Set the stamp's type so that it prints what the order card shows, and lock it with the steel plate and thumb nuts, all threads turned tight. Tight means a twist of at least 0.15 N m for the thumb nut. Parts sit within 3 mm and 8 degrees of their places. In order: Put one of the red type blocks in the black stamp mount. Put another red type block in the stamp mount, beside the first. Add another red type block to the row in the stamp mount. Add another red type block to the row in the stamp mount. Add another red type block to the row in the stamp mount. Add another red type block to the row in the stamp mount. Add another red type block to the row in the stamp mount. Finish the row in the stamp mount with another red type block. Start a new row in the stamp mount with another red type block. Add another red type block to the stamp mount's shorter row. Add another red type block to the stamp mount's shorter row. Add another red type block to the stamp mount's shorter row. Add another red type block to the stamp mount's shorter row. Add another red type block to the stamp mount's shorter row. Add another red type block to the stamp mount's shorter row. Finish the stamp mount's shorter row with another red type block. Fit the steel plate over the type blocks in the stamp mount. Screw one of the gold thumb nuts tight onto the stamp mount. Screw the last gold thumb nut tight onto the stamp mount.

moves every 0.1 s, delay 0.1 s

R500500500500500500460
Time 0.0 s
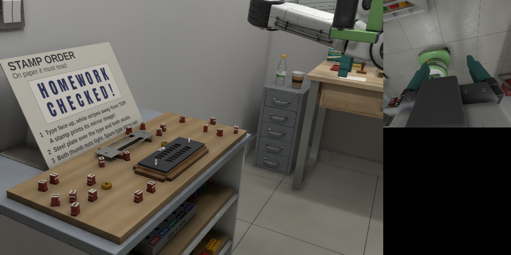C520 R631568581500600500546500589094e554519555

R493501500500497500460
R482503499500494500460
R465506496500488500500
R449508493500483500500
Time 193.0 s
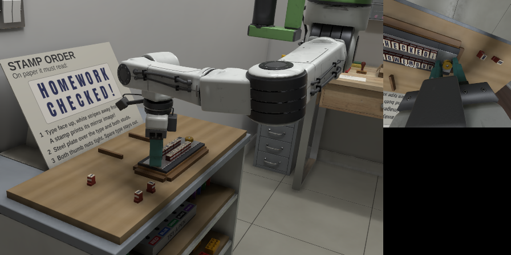C520 R483609472500600500502500400028e537542410

R500500500500476500500
R500499500500454500500
R500499500500444500500e502508500
R500499500500442500500
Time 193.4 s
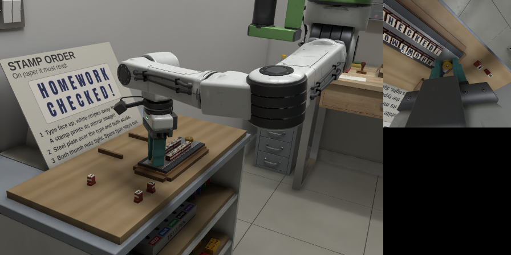C520 R483609472500600500554500416028e537545410

R500500500500441500500
R500500500500441500500e502507500
R501499500500441500500
R501499500500441500500
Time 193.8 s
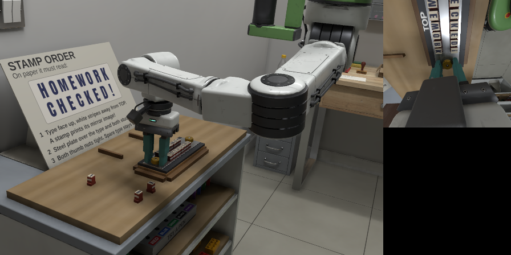C520 R483609472500600500597500476028e538548410

R500500500500441500500
R500500500500441500500e501511502
R500500501500441500500
R500500500500441499500
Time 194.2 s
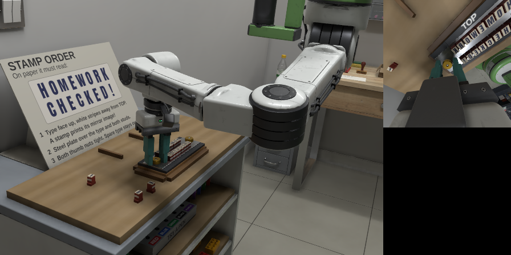C520 R483609472499600500581500559028e539553410

R500500500500441499500e501512503
R500500500500441500500
R500499500500441500500
R500500500500441500500e501515505
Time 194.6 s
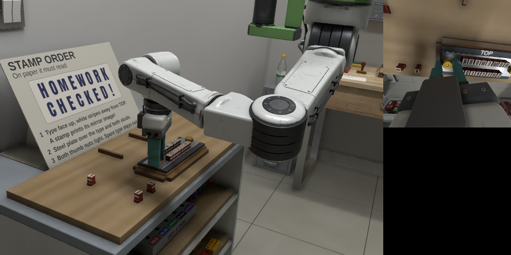C520 R483609472500600500507500600028e539558412

R501500500500441500500
R501500500500441500500e501513505
R500500501500441500500
R500499500500441500500
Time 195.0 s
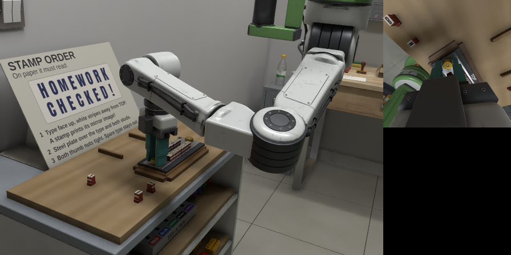C520 R483609472500600500421500561028e540567414

R500500500500442500500e501518508
R500500500500442500500
R500500501500441500500e501518510
R500500500500445500483
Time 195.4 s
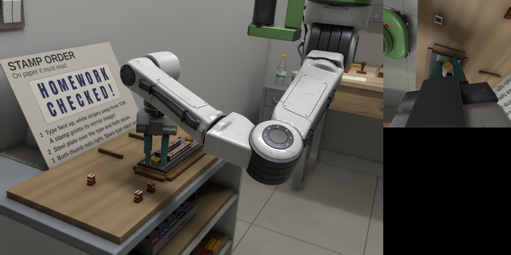C520 R483609472500600500400500490028e541573417

R500500500500465500500
R500500500500487500500
R500499500500498500500
hold
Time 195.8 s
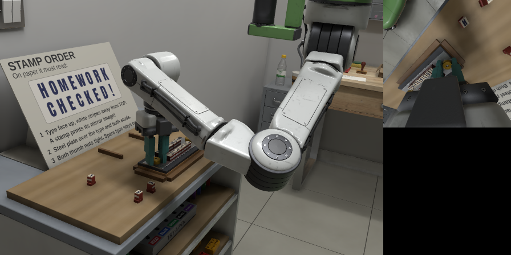C520 R483609472500600500413500450023e542578420

hold
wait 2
R500499500500524500500e497463481
R500499500500549500500e494438471
R501499499500558500500e495450480
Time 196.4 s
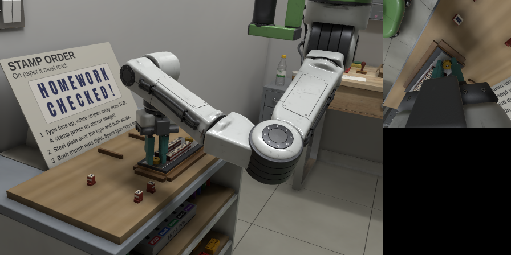C520 R483609472500600500402500482022e540565414

R501499500500559500500
R501499500500559500500e498484496
R500499500500559500500
R500499500500559500500e498484496
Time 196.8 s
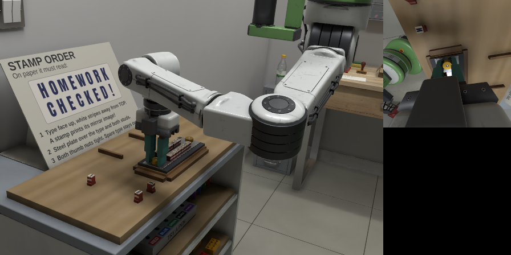C520 R483609472500600500416500555022e539558412

R500499500500559500500
R500499500500559501500e499486497
R500499500500559501500
R500499500500559500500
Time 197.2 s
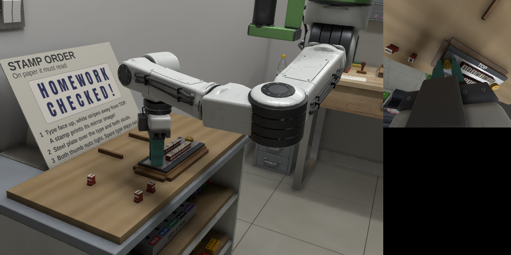C520 R483609472500600500499500600022e538551410

R500499500500559500500e499489498
R500499500500559500500
R500499500500559500500
R500499500500559500500
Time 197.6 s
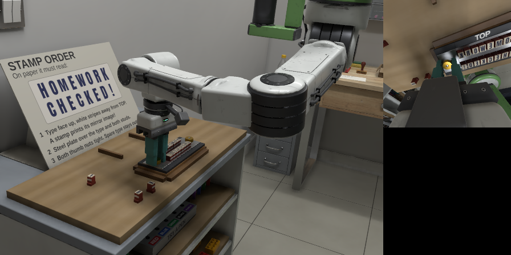C520 R483609472500600500576500566022e538547410

R500499500500559500500
R500499500500559500500
R500499500500559500500
R500499500500559500500e499491499
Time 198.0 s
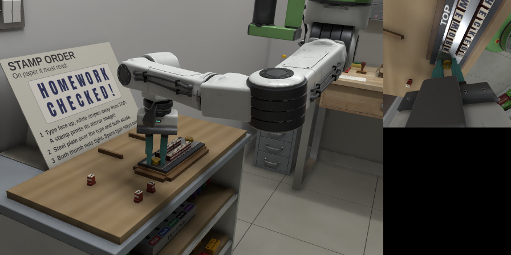C520 R483609472500600500599500484022e537545410

R500499500500559500500
R500499500500559500500e499491499
R500499500500559500500
R500500500501559500500e500492499
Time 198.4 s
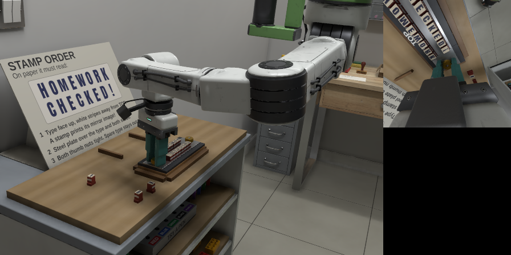C520 R483609472500600500552500415022e537541410

R500500500501555500500
R500499500500535500500
R500499500500513500500
hold
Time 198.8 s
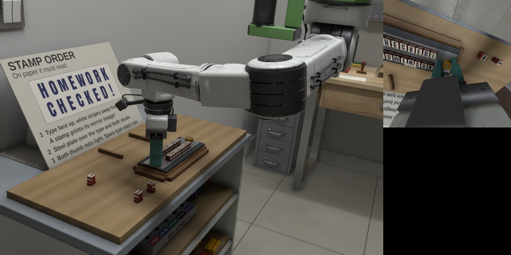C520 R483609472500600500502500400022e536540410

hold
R500499500500500500510
R500499500500500500506
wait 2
R500500500500496500500
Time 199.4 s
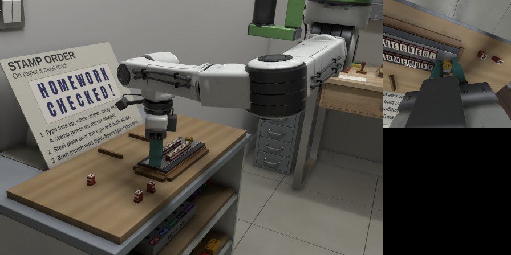C520 R483609472500600500502500400032e536539410

R500500500500476500500
R501500500500454500500e502504499
R501500500500443500500
R500499500500441500500
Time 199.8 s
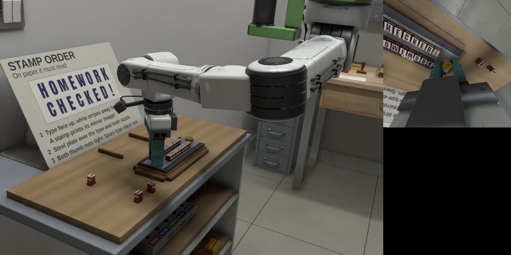C520 R483609472500600500545500411028e537541410

R500499500500441500500e501505500
R500499500500441500500
R500499500500441500500
R500500500500441500500
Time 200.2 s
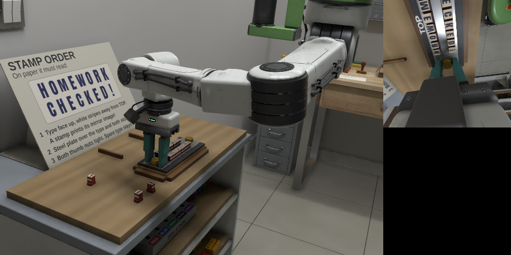C520 R483609472500600500594500466028e537543410

R501500500500441500500e501507501
R501500500500441500500
R500499500500441499500
R500500500500441499500e500510502
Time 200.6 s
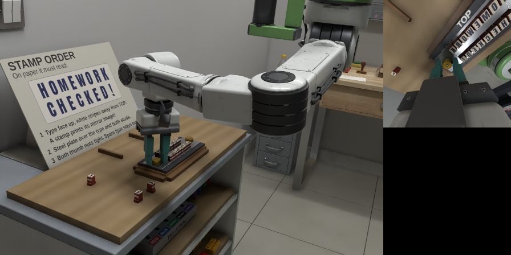C520 R483609472500600500580500560028e538549410

R500500500500442500500
R500500500500442500500
R500500500500441500500e501511502
R500499500500441500500
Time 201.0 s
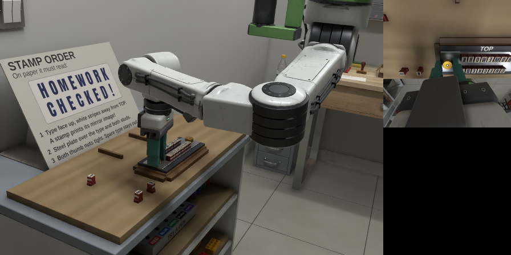C520 R483609472500600500518500598028e539553411

R500499500500441500500
R500500500500441500500e502513503
R501500501500441500500
R500499500500441500500e501513504
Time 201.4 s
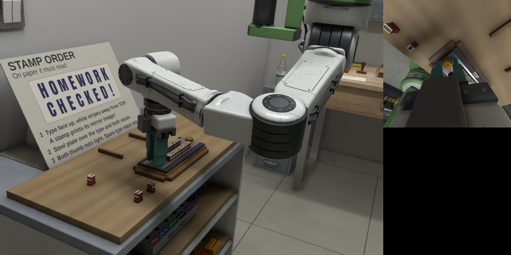C520 R483609472500600500428500569028e540559412

R500500500500441500500
R500500500500441500500e501514505
R501500501500441500500
R500500500500445500483
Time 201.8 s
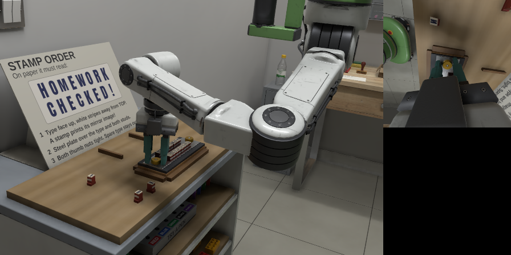C520 R483609472500600500400500500028e540564414

R500500500500466500500e501510504
R500499500500487500500
hold
hold
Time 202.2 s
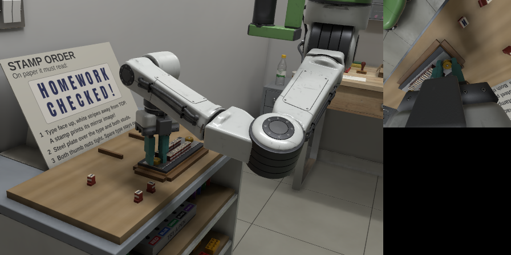C520 R483609472500600500413500450023e541569415

hold
hold
hold
R500500500500524500500e498478491
R500500500500549500500e497469489
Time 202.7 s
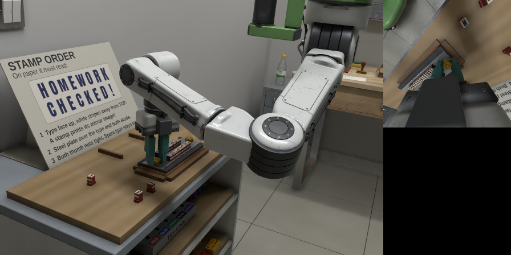C520 R483609472500600500412500453022e541569415

R500500500500558500500
R500500500500559500500e498483495
R500500500500559500500
R501500500500559500500
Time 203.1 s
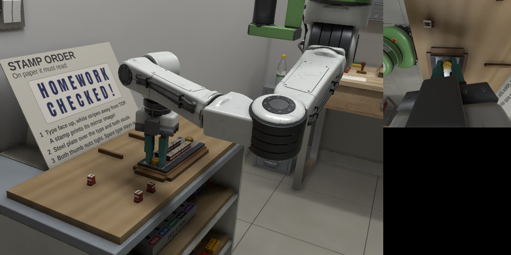C520 R483609472500600500411500545022e539557411

R501500500500559500500e498485497
R501500500500559500500
R501500500500559500500
R501500500500559500500e499489498
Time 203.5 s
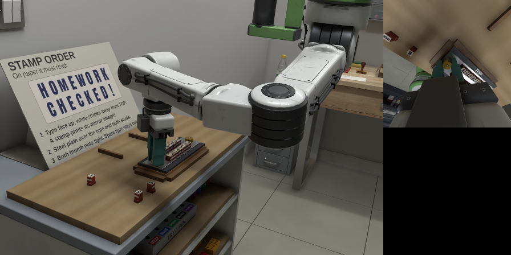C520 R483609472500600500467500594022e539552411

R501500500500559500500
R501500500500559500500e499488498
R500500500500559500500
R500500500500559500500e499497500
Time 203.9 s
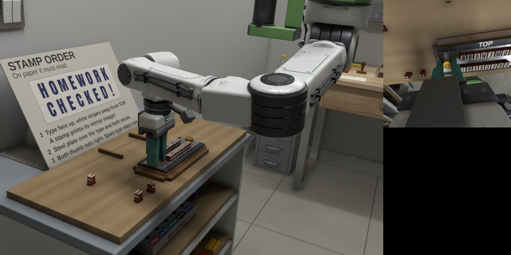C520 R483609472500600500551500586022e538548410

R500500500500559500500
R500500500500559500500
R500500500500559500500
R500500500500559500500e499491499
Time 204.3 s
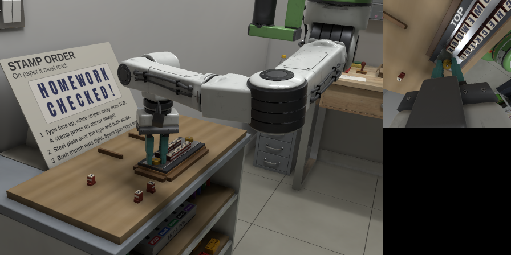C520 R483609472500600500600500506022e537546410

R500500500500559500500
R500500500500559500500e499490499
R500500500500559500500
R500500500500559500500
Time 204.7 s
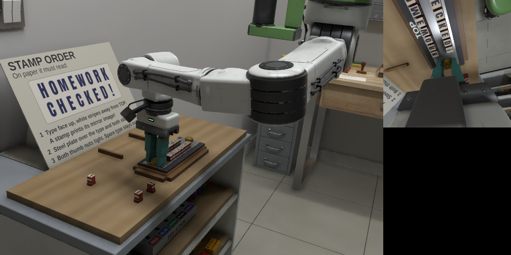C520 R483609472500600500576500436022e537542410

R500500500500559500500e499494500
R500500500500555500500
R500500500500535500500
R500500500500513500500
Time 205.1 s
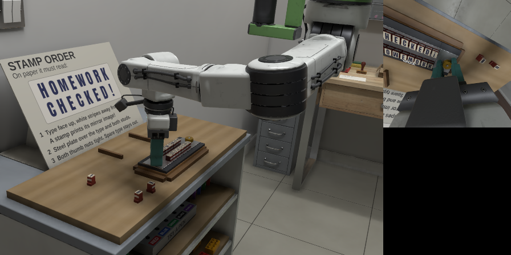C520 R483609472500600500507500400022e536540410

hold
hold
R500500500500500500510
R500500500500500500506
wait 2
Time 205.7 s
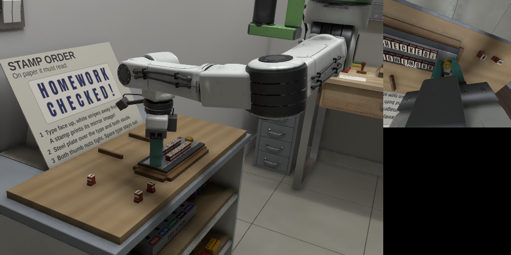C520 R483609472500600500501500400027e536540410

R500500500500496500500
R500500500500476500500e500501500
R500500500500454500500
R500499500500443500500e501505500
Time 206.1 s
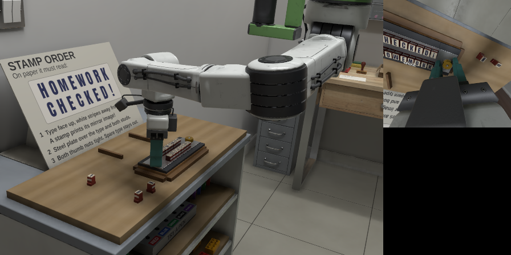C520 R483609472500600500516500401028e536540410

R500499500500441500500
R500500500500441500500e501506500
R500500500500441500500
R500499500500441500500
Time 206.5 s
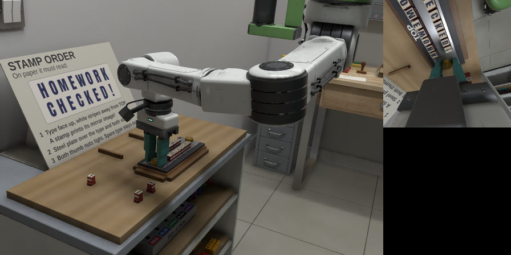C520 R483609472500600500585500447028e537543410

R501500500500441500500e502507500
R501500500500441500500
R500500500500441500500
R500500500500441500500e500509502
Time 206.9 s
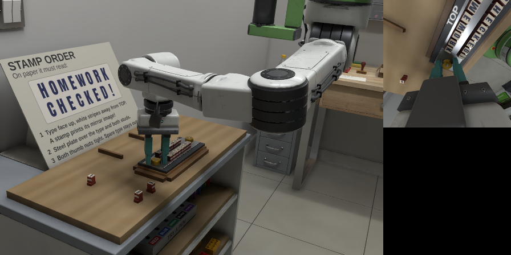C520 R483609472500600500595500531028e538546410

R500500500500441499500
R500499500500442500500
R500500500500442500500e501510502
R501500500500441500500
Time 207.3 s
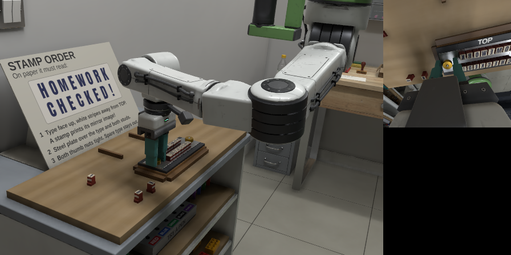C520 R483609472500600500528500596028e539552410

R500499500500441500500e501510502
R500500501500441500500
R500500500500441500500
R500500500501441500500e502514504
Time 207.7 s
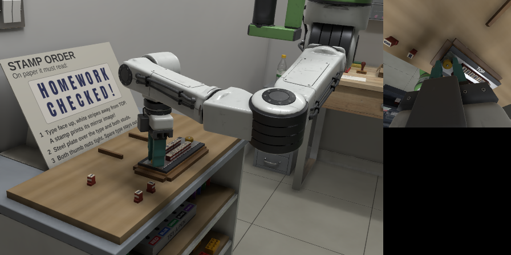C520 R483609472500600500445500583028e539558412

R500500500500441500500
R500499501500441500500e501513504
R501500501500441500500
R500500499500441500500
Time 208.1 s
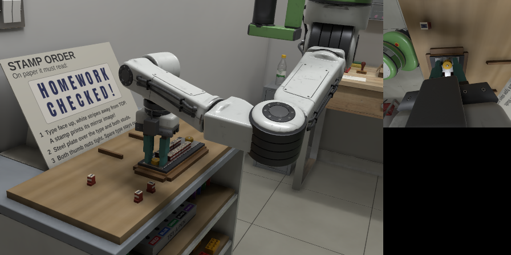C520 R483609472500600500402500522028e540562413

R500500500500445500483e501515506
R500499500500465500500
hold
R500500500
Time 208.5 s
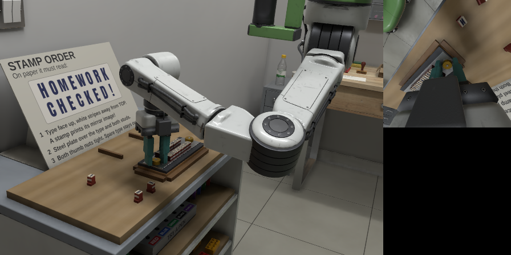C520 R483609472500600500413500450028e541568415

R500500500500500500500
R500500500
hold
hold
R500500500500523500500e498478492
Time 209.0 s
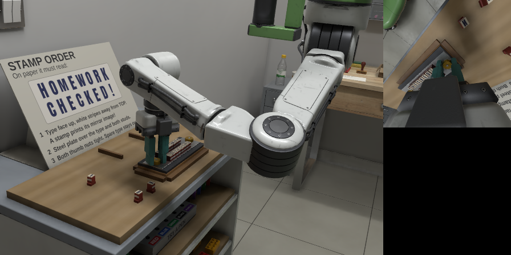C520 R483609472500600500413500450022e541568415

R500500500500547500500
R500500500500556500500e497477493
R500500500500556500500
R500500500500557500500e498485496
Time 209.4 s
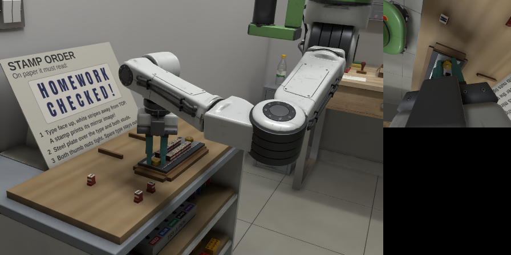C520 R483609472500600500400500501022e540560412

R500500500500557500500
R500500500500556500500e498486497
R500500500500556500500
R500500500500557500500
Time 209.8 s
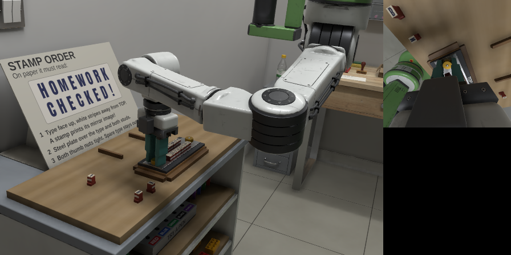C520 R483609472500600500442500581022e539553411

R501500500500557500500e499489498
R501500500500556501500
R501501500500556500500e499489498
R500501500500557500500
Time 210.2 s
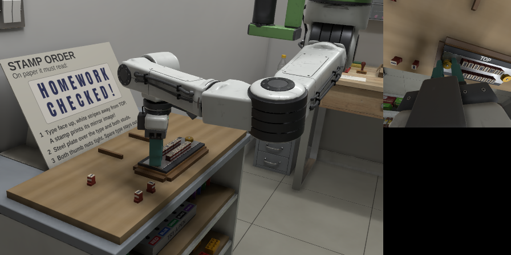C520 R483609472500600500521500598022e538548410

R500501500500557500500
R500501500500556500500
R500501500500556500500
R500501500500557500500
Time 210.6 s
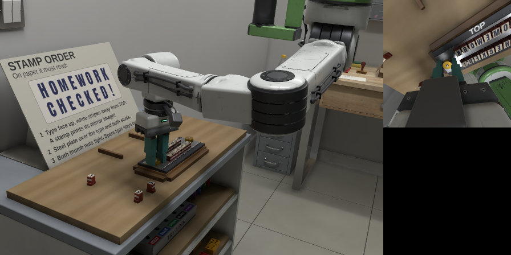C520 R483609472500600500581500559022e538546410

R500501500500557500500
R500501500500556500500e499492499
R500501500500556500500
R500501500500552500500
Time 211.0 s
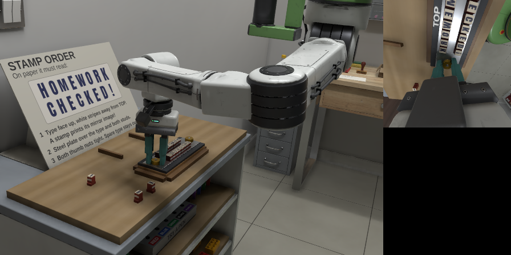C520 R483609472500600500598500480022e537544410

R500501500500547501500e499493500
R500501500500542501500
R500501500500538500500
R500500500500536500500
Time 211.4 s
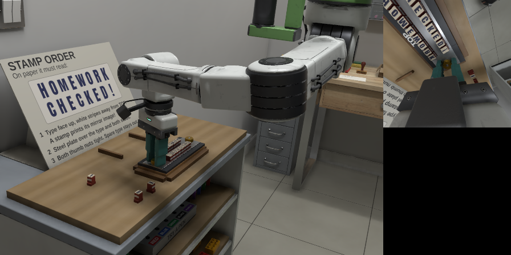C520 R483609472500600500556500417023e537540410

R500500500500534500500
R500500500500532500500e499494500
R500500500500528500500
R500500500500518500500
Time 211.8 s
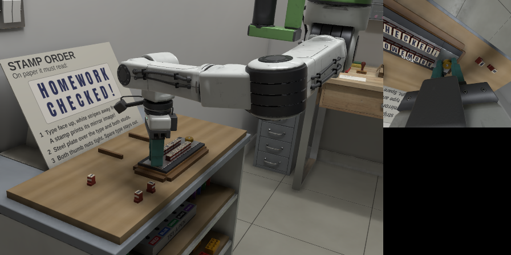C520 R483609472500600500513500401022e536539410

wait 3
R501500500500501500510
R501500500500501500508
hold
hold
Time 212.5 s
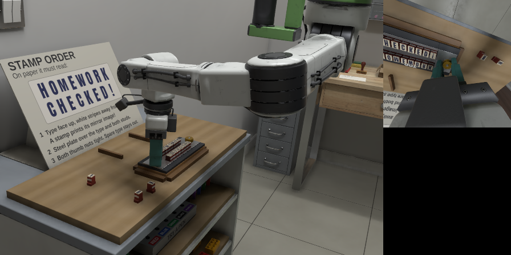C520 R483609472500600500502500400022e536539410

hold
R500500500
R500493501e500500500
R500482501e502503499
